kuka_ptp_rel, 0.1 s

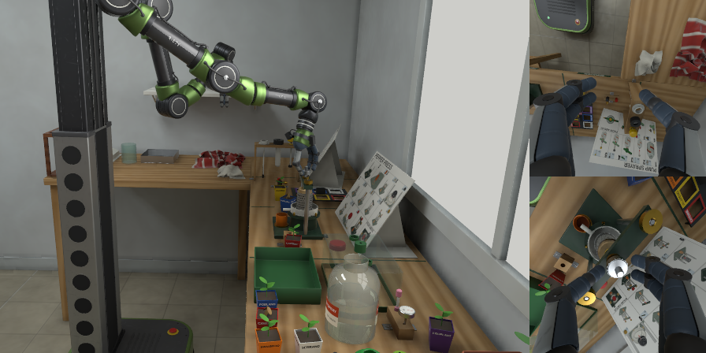R joints -20 48 34 -12 -106 -28, 668 -10 1034, 15 17 -97, 66 72 23, 36, tips 0 -27 145, 12 27 147, -12 26 147. L joints 45 7 127 -29 -102 -147, 335 542 1195, 0 0 -100, -3 100 0, 60, tips 0 39 145, 12 -38 147, -12 -38 146. Torso joints 836. Base. Camera 490 -1621 1451, 2 96 -27, 100 -1 3

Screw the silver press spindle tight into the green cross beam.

R: PTP_REL {A1 -0.25, A2 -1.07, A3 1.99, A4 -3.08, A5 4.05, A6 -11.68}
R: GRIP(36.9)
L: GRIP(60.5)
